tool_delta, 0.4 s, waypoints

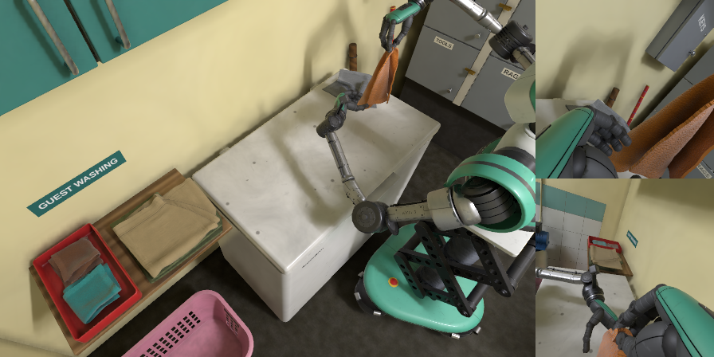R 381 702 987, -11 91 -39, -95 -22 -24, 0, tips 15 48 121, 22 59 127, 3 57 126, -13 50 122, -27 52 109. L 310 890 940, 90 30 32, 33 1 -94, 37, tips 15 -22 124, 21 -73 125, 4 -74 125, -12 -75 122, -28 -77 109. Base. Camera 1906, -3 83 56, 100 4 0

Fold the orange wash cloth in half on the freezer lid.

R500499501t506532480i497474488m502486494r500500500l500501500 L503501537495500501499t500500500i500500500m500502500r500502500l500503500 B500500500
